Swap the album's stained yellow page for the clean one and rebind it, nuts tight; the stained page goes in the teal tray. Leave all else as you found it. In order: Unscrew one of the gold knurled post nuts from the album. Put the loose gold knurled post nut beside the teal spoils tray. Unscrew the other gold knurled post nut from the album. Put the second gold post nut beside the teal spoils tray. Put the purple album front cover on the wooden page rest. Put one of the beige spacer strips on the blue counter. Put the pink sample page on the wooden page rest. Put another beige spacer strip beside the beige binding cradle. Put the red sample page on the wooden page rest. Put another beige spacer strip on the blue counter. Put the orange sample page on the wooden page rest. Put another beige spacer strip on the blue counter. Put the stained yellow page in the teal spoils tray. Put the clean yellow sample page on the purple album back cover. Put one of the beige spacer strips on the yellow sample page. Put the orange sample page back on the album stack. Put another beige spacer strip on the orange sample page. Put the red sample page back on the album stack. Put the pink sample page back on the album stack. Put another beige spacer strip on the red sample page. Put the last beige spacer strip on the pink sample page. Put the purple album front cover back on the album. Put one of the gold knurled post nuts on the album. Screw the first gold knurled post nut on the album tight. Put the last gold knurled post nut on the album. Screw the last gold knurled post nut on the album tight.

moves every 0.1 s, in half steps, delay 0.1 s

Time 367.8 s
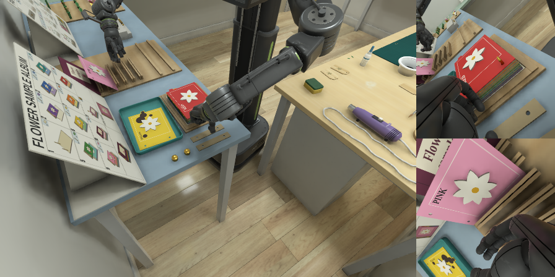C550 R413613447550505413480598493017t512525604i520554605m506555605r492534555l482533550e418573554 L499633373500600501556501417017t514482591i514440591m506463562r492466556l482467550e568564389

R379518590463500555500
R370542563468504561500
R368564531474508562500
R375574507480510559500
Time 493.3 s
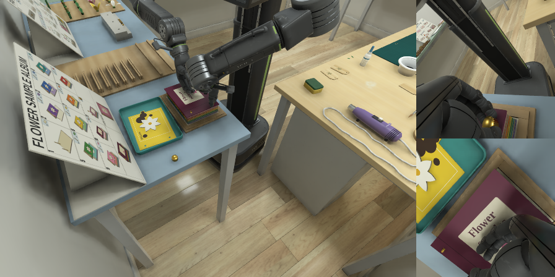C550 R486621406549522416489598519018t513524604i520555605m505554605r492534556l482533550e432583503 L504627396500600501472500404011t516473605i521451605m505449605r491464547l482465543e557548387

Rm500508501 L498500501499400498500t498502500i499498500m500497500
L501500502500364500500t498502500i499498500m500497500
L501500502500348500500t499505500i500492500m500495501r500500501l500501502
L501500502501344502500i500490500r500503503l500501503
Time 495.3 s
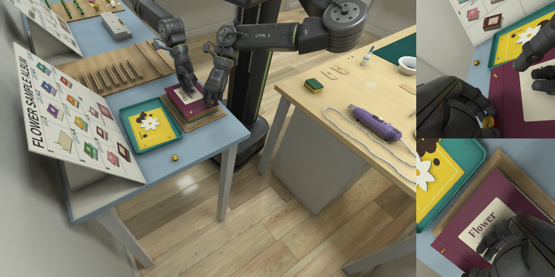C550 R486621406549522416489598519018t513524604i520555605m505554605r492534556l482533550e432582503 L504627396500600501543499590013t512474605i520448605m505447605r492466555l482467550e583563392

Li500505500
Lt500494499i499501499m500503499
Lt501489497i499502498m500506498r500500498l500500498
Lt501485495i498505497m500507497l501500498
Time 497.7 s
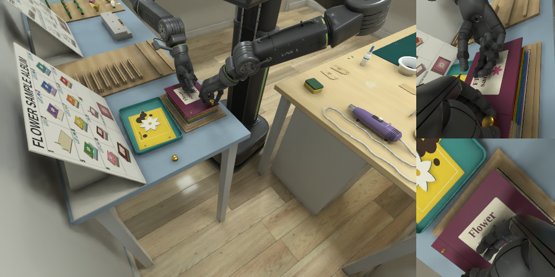C550 R486620406549522416489598519018t513524604i520555605m505555605r492534556l482533550e432582503 L504627396502600499595498470010t513472604i520450605m505448605r491464547l482465542e592552393

L496500501503646503500
L497500503504654502500e377510473
L495500504503658500500e363498478
L495500504503658500500t498488496e349470484
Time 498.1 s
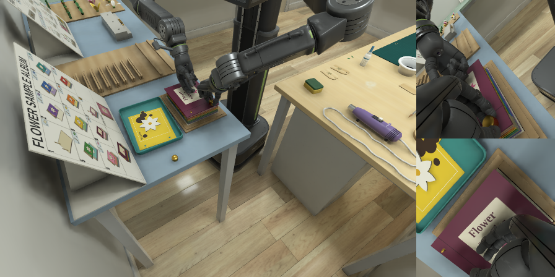C550 R486620406549522416489598519018t513524604i520555605m505555605r492534556l482533550e432582503 L504627396500600499549499413010t514472604i520450605m505449605r491464547l482465542e579555389

L495500504502642499500t499492497i500502499m500504498e357452493
L497498503502596499500t499498500i500499500m500499500
L498498501500532497500t499500500i500499500m500498500
Rm501507500 L500500500499458498500t498501500i500499500m500498500e523488499
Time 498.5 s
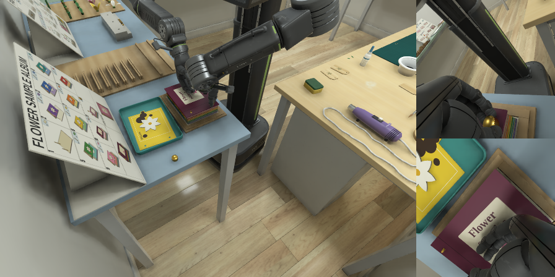C550 R486620406549522416489598519018t513524604i520555605m505555605r492534556l482533550e432582503 L504627396499600500475500403011t516473604i520450605m505449604r491464547l482465542e559549387

L501500502499400498500t498502500i500498500m500498500
L501500502500364500500t499503500i500497500m500497500e605492503
L501500502500348500500t499506500i500493500m500494501r500500501l500501502
Rm500508502 L501500502501344502500t499506500i500492500m500496501r501503503
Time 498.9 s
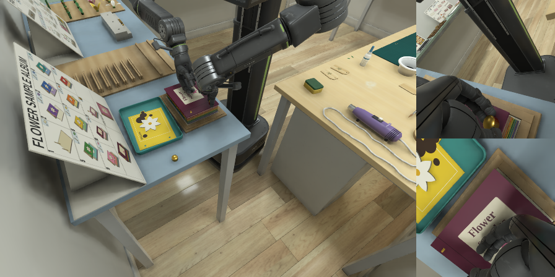C550 R486620406549522416489598519017t513524604i520555605m505554604r492534556l482533550e432582503 L504627396500600499511499401016t514475605i520448605m505446605r491464547l482465542e566548387

L501500502501348502500t499503500i500492500r500501505l501501505e617502524
Rm500508502 L500500503503364503500m500499500r500501503l500500503
Rm500508501 L498500501503380503500r500500502l500500502e571498521
Re501506504 L498500504501392504500m500499501r500500502l500500501e554504517
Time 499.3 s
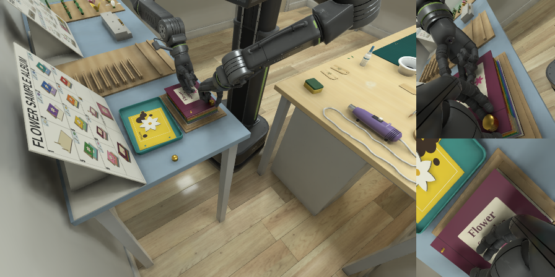C550 R486621406549522416489598518018t513524604i520555605m505555606r492534556l482533550e432582503 L504627396502600499581498442026t513480605i520440605m505442605r491466552l482466547e584547390

Re503506503 L497500505501398504500m500499501l500500501e547522518
L497500508500400503500i500499501r500500502l500500501e540540519
L497500505500398503500i500500501m500499501r500500502l500500501e530550517
L497500500498382501500i500501501
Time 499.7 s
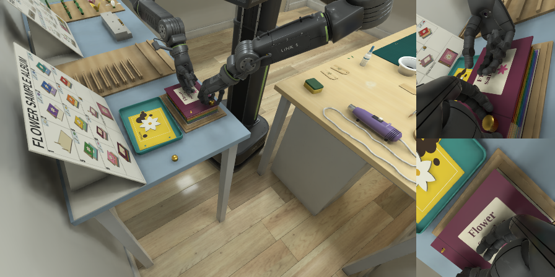C550 R486621406549521416489598518018t513524604i520555605m505555605r492534556l482533550e432582503 L504627396502600501600498496027t513480605i520439605m505442605r492466554l481466548e592549393

L497500497497364503500t500496499i500501500m500502500l501501502
L496500495497348503500t500494500i500506500m500505500
L496500495495350504500m500505500
L496500498495388504500i500505500m500505500
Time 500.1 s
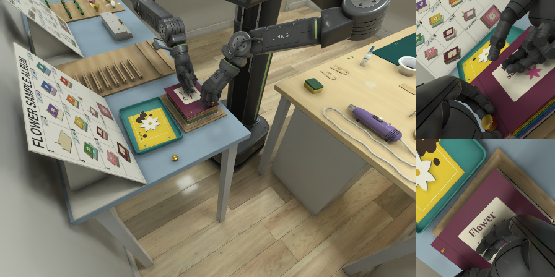C550 R486620406549521416489598518018t513524604i520555605m505555606r492534556l482533550e432582503 L504627397502600502580497560021t513477604i520443605m506444605r492466555l482467550e591557393

Lt500496500i500505500m500505500
Rm500507500 Lt500495500i500505500m500503500
L501500502t500499500i500505500m500499500
L501500502499496498500t500497499i500501500m500502499
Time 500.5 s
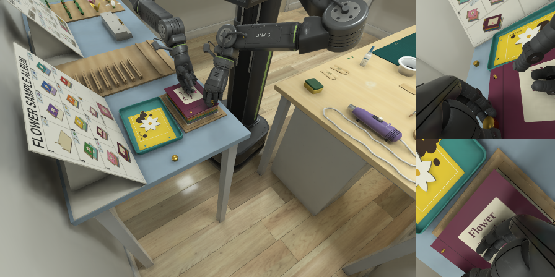C550 R486621406549522416489598519018t513524604i520555605m505554605r492534556l482533550e432582503 L504627396499600501543500590013t512474605i520450605m506448606r492466555l482467550e583562392

Lt501492498i499503499m499505499l500500499
Rm501509501 Lt501487496i498505498m499507497r500500498l500500498
Lt501489497m499506498l501500498
Rm501509502 L500500500r500500497l501500498
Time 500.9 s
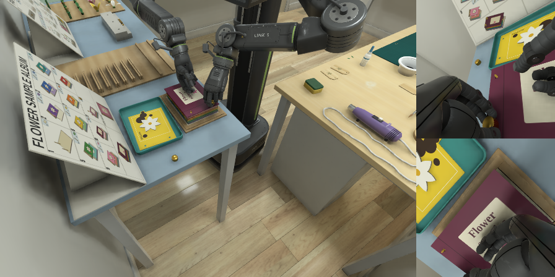C550 R486620406549522416489598519017t513524604i520555605m505554604r492534556l482533550e432582503 L504627396500600500542500591010t513472605i520450605m505448605r492466554l482467548e582562391

Ll501500498
Lr500500498
Lt500489496r500500498l500500498
Rm500508501
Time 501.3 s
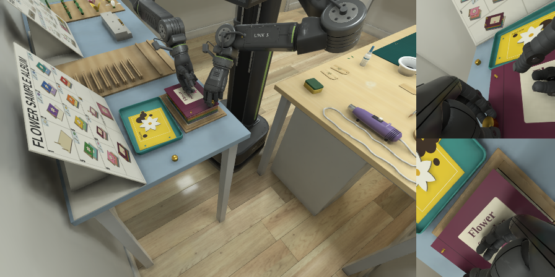C550 R486620406549521416489598518018t513524604i520555605m506555606r492534556l482533550e432582503 L504627396500600500542500591010t513473605i519451605m505449605r492466552l483467546e582562391

Lt500490497i500504498r500500498l500500498
hold
Lr500499498l500499499
hold
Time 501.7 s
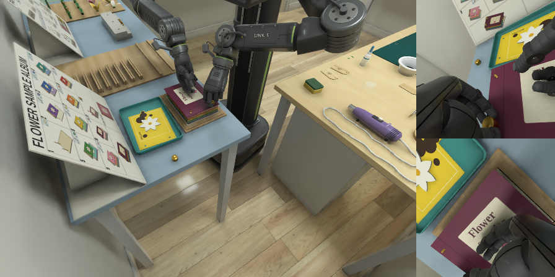C550 R486620406549522416489598518018t513524604i520555605m505555606r492534556l482533550e432582503 L504627396500600500541500591010t512473605i520451605m505449605r492466549l482467544e582562391

hold
Rm500507500
Lr500499499l500499499
L501500502500530500500
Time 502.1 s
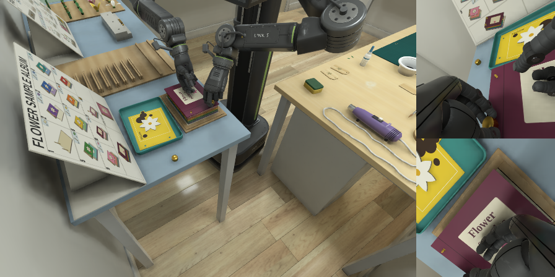C550 R486620406549522416489598518018t513524604i520555605m505554605r492534556l482533550e432582503 L504627396500600500541500591010t512473605i520451605m505449605r492466548l482466544e582562391

L501500502500576500500
L501500502500616500500
L503500503500640500500t499488496i499504499m501506498r499499499
L503500503501642502500t498487496i499505499e550454513
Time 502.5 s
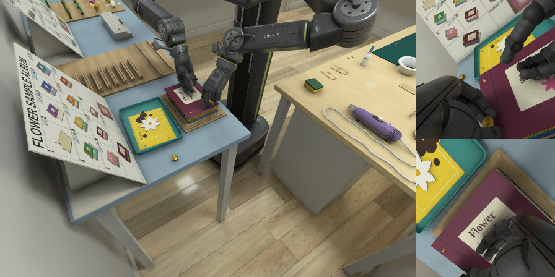C550 R486620406549521416489598518017t513524604i520555605m505554605r492534556l482533550e432582503 L504627396502600501580498559009t514472604i520451605m505449605r492464547l482465543e591558394

Rm500509502 L501500502501632504500t498487495m500506497
L500500500502618506500
L500500497500610506500
L499500496500608506500t500487496
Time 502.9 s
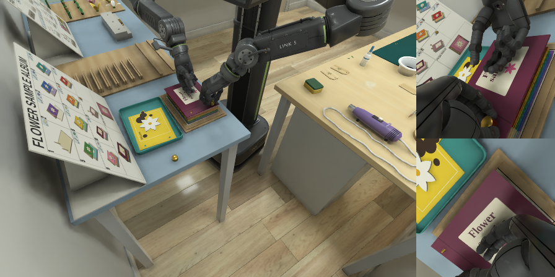C550 R486620406549522416489598519018t513524604i520555605m505555606r492534556l482533550e432583503 L504627397502600501600498501009t512471604i520452605m505448605r491464547l482465543e594553394

L497498497501610504500
L496500498503622503500e437508478
L494500500503636503500t498488496m500508497
Rm501507500 L494500500503648503500
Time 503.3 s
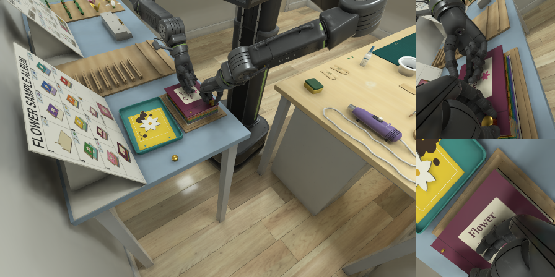C550 R486620406549521416489598518018t513524604i520555605m505555606r492534556l482533550e432583503 L505627396502600499582498443009t514471604i520451605m505448605r491464547l482465543e589553392

L494500502503652503500e380510476
L494500502503654500500e365492481
L494498502503646500500t498490497i499504499m500505498e361464487
L494498502502608499500t499496499i500501500m500501500e390460494
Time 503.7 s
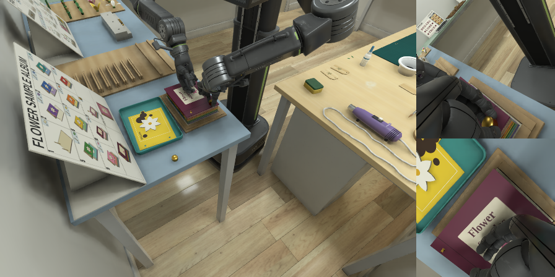C550 R486621406549522416489598519017t513524604i520555605m506554605r492534556l482533550e432582503 L504627396499600500503500400009t514472605i520452605m505449605r491464547l482465543e567553387

Lt499500500i500499500m500499500
Lt498501500i500499500m500498500
Lt497501500i500498500m500497500
Lt497502500i500498500m500497500
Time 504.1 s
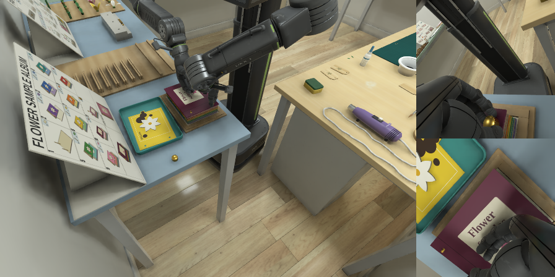C550 R486621406549522416489598519017t513524604i520555605m506554605r492534556l482533550e432582503 L504627396500600500477500403013t516474605i521449606m505447605r491464547l482465543e559549387

Rm500509502 L498500501500502500500t497506499i500493499m500494500r500501501l500500501
Lt497507499i499493499r500500503l501502502
Lt497507499i499495500r500501503l500501504
Lm501499500r501503504l500501503
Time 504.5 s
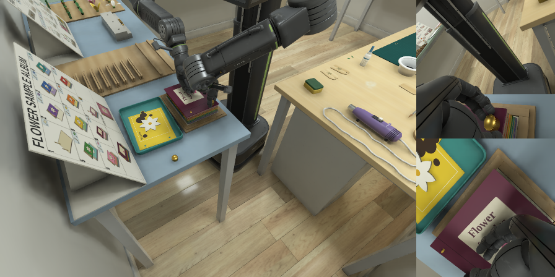C550 R486621406549522416489598519018t513524604i520555605m505555606r492534556l482533550e432582503 L504627396500600500477500403024t513479604i520443605m505442605r491465549l482466544e559549387

Lt500501500r501502503
Rm500507500 Lt501496500m500501500r500500504l501501503
L500500503t501491499i500503499m500504499r500499502l501500502
Lt501487498i500505499m500506498r500499499l501499499
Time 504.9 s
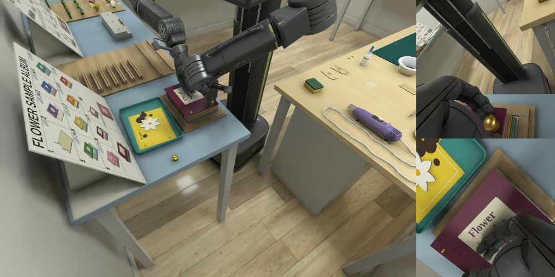C550 R486621406549522416489598518018t513524604i520555605m505555605r492534556l482533550e432582503 L504627396500600500476500403025t512480604i520442605m505442605r492466554l482467548e559549387

Lt500502501i500499500m500499500r500500502l500500501
Rm500508501 Lr500500502
Lt500507502
Lt500505501l500500501
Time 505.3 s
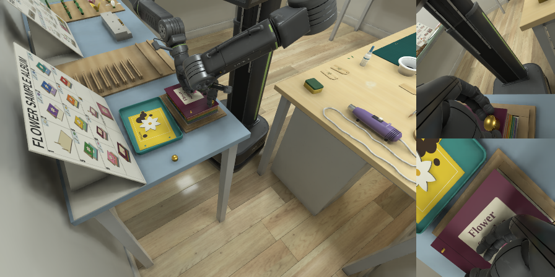C550 R486621406549522416489598519017t513524604i520555605m505554605r492534556l482533550e432582503 L504627396500600500476500403023t513478604i520442605m505443605r492466555l482467549e559549387

Lt500504500
Lt500503500
hold
L501500502500476500500e516496500
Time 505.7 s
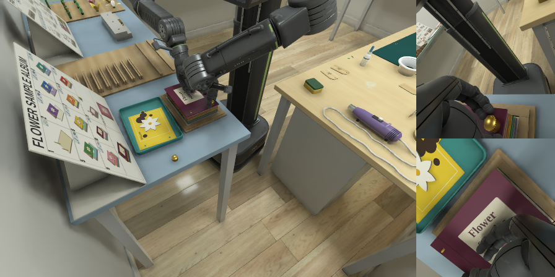C550 R486621406549522416489598518018t513524604i520555605m505554605r492534556l482533550e432582503 L504627396500600500476500403027t512481605i520442605m505442605r492466555l482467550e559549387

L500500500500434500500t500501500
L501500502500396500500e579494501
L501498502500372500500t500498500
L501498502500362500500
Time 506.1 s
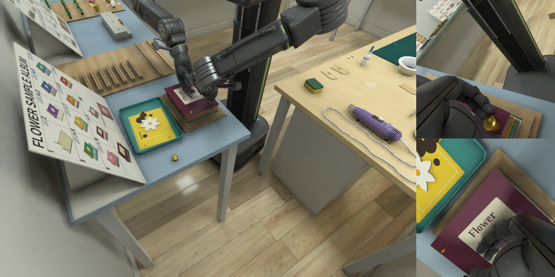C550 R486621406549521416489598518018t513524604i520555605m505554605r492534556l482533550e432582503 L504627396500600500512500401028t512482605i520442605m505442605r492466555l482467550e564549387

L501500502501358502500
L501500502501362502500t500494500i500503501m500504501
L501500502501372502500e586500524
L500500503503386503500t500494500i500504501m500504501
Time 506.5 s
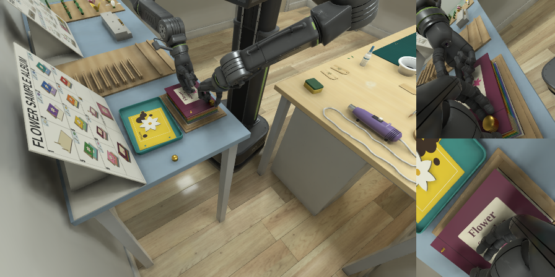C550 R486620406549521416489598518018t513524604i520555605m505554605r492534556l482533550e432582503 L504627396502600499577498437021t512478605i520444605m505444605r492466555l482467550e581547389

L498500504501418504500t500495500i500506500m500505500
Lt500495500i500506500m500501500e525504510
L497500503t500495500i500507500
Lt501495498i500502499m500503499
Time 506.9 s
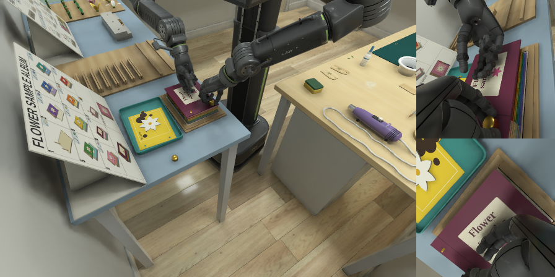C550 R486620406549521416489598518018t513524604i520555605m505554605r492534556l482533550e432583503 L504627396500600500597500475013t512474605i520449606m505447606r492466555l482467550e590547392

Rm501508502 L498502504t502486495i499506497m500507497r500500498l500500499
L500504506t503479492i498509496m499510496l501500498
L500504506500516500500t502483494i498507497m500507497r500500497
L501504504500536500500t503481493i498507497m500507497l501500498
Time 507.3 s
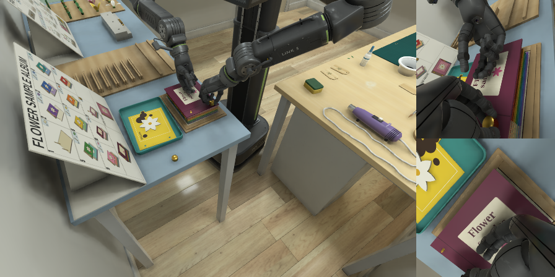C550 R486621406549522416489598519018t513524604i520555605m506555606r492534556l482533550e432582503 L504627396500600500597500476009t512472604i520451605m505449605r492466554l482467549e591548392

Rm500507500 L500502503500552500500t503480492i498508497m500508496r500500498l500500498
L500502503501560502500t503478491i498510497m500510496r500500498l500500498
Rm500507500 L500502503501564502500t501479491r500500498l500500498
L500502503501564502500i499510496r500500498
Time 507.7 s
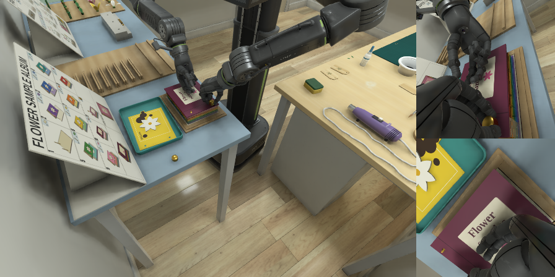C550 R486621406549522416489598519018t513524604i520555605m505554605r492534556l482533550e432582503 L504627396500600500587500451009t515471604i519451605m505449605r492466551l482467546e588549392

L500502503500564500500r500500498l500499498
L500502503500564500500
L500502503500564500500t497479491m499508496r500499498e447506487
L500502503500566500500
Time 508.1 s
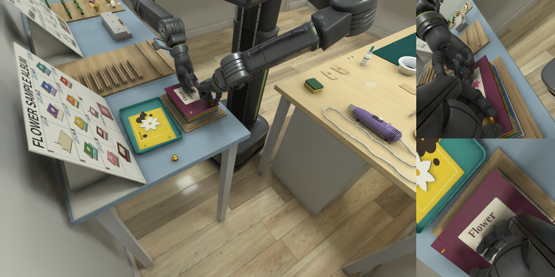C550 R486621406549522416489598519017t513524604i520555605m505554605r492534556l482533550e432582503 L504627396500600500562500422007t517470604i520452605m505450605r492466549l482466544e581551389

L498500501500566500500t495480492l500499499
L498500501500566500500
L498500501500564500500t493481492i498508497r499499499e440498491
L498500501500564500500
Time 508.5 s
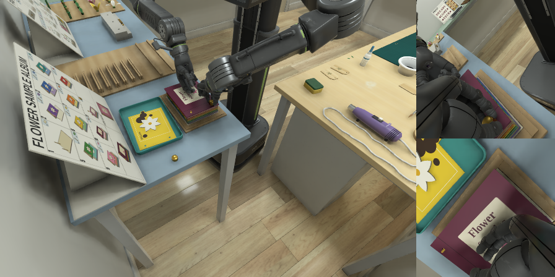C550 R486621406549522416489598519017t513524604i520555605m505554605r492534556l482533550e432582503 L504628396500600500535501406005t519469604i520452604m504450604r492465548l482465543e575552388

L497500500499564498500t491481492
Rm501509501 L497500500499564498500
L497500500500564500500t489482492e438490498
L497500503500562500500t493485494i499507497m500506497e433480499
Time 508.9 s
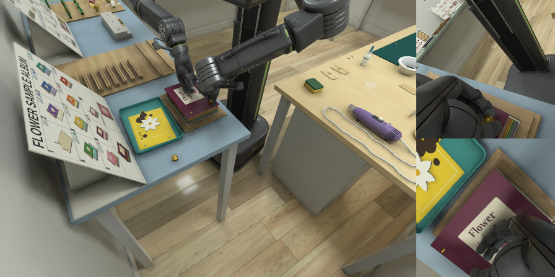C550 R486620406549522416489598519018t513524604i520555605m506554605r492534556l482533550e432583503 L504627396500600500497500400005t519469604i520451605m504450604r491464547l482465543e565551387

L498500501500548500500t496495498i500503499m500502499
Lt500501500i500499500m500501500
Rm500508501 L496500501t500502500i500498500m500499500
Lt499503500i500497500m500498500
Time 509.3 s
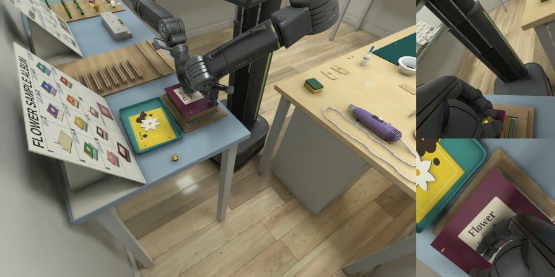C550 R486620406549522416489598519018t513524604i520555605m506555605r492534556l482533550e432582503 L504627396500600501477501403007t521469603i520451605m504449605r491464547l482465543e559549387

Lt498504500i500497500m500498500
Lt497508501i500494501m500495500r500500501l500500501
Lt493511501i500492501m501492500r500500503
Lt491511501m501494500r500501503l500502504
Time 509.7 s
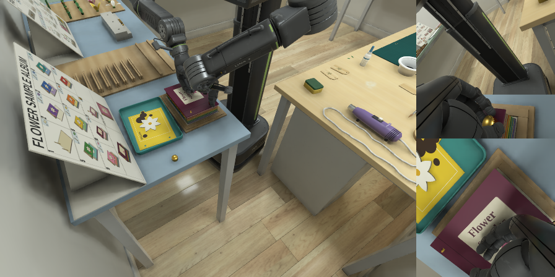C550 R486621406549522416489598519018t513524604i520555605m505555605r492534556l482533550e432582503 L504627396500600501477500403015t520473603i520446605m504445605r491465548l482465544e559549387

Rm500507501 Lt491509501i500494501m501498501r500501505l500501503
Lt497502501r500501504l501502503
Lt500498500i500495500r500501504l501501502
Ll501501502
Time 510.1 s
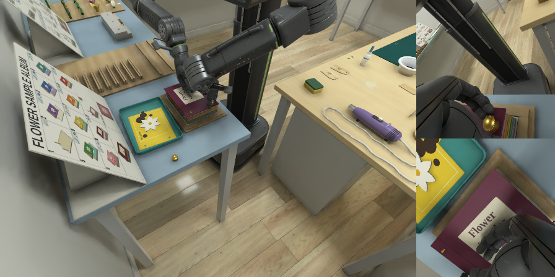C550 R486620406549522416489598519018t513524604i520555605m505555605r492534556l482533550e432582503 L504627396500600501477501403029t511483605i520441605m505441605r491466553l482467547e558549387

Lt501497500
Lt500497499m500501500r500500501l500499502
L501502502500486500500t500492499i500503500m500503500l500499501
L498500501500450500500t501488497i499506499m500505498r500500498l500499499e530496498
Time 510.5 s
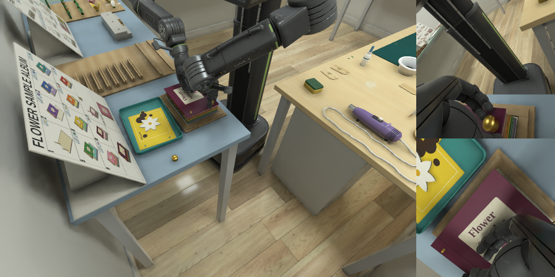C550 R486621406549522416489598519018t513524604i520555605m505555605r492534556l482533550e432582503 L504627396500600501478501402027t513480604i520439605m505443605r492466555l482467550e559549387

L497498503500414500500t501485496i499508499m500506498l501500498
L497498503499390498500t500490497i499504499m500503499l501500498
L500498503500378500500t499496499i500500501m500499500r500500498l501500498e595492506
L500498503500376500500t499500500i500497501m500497501r500500498l500500498
